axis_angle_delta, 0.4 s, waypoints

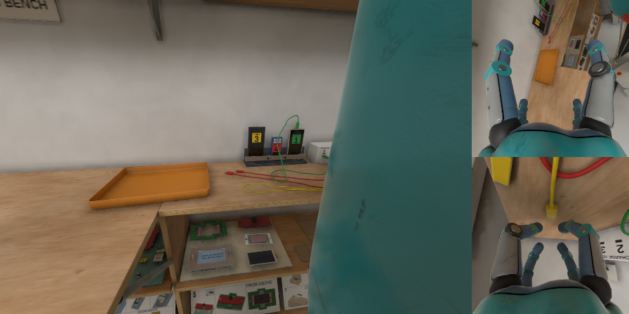R 15 -753 49, -33 -58 -74, 35 -81 47, 38, tips 0 -25 123, 25 0 123, 0 26 123, -26 0 123. L 343 41 443, 6 -83 -55, -100 -2 -9, 126, tips 0 73 123, 73 0 123, 0 -73 123, -73 0 123. Base. Head -57 20. Camera 126 -78 281, 51 -79 -34, -84 -54 0

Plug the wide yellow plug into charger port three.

right position: 0.4 0.3 -2.6; rotation: -0.27 -0.13 0.95 1.2; gripper: 3.8; thumb: 0.0 0.0 0.0; index: 0.0 0.0 0.0; middle: 0.0 0.0 0.1; ring: 0.0 0.0 0.1
left position: 0.0 0.0 0.0
base: 0.0 0.0 0.0
